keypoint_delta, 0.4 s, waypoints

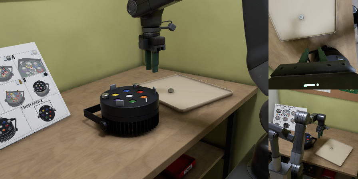R 57 262 954, 0 100 0, 50 0 -87, 33. Base. Camera 414, -1 34 94, 100 4 0

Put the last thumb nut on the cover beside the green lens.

R532512540482501484517501517 B500500500
